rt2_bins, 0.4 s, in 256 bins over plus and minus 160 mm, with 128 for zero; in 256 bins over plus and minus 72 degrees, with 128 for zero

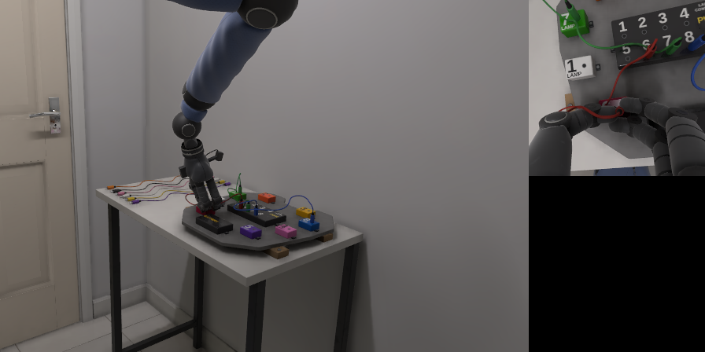R 665 -421 871, 31 -7 -95, -55 -83 -12, 0, tips 0 -9 156, 15 13 158, -15 -1 154. Base. Camera -452 -1096 1335, 88 39 -27, 42 -91 6

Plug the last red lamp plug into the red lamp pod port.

0 129 128 129 128 128 128 255 128 128 128 128 128 128 128 128 128 128 128 128
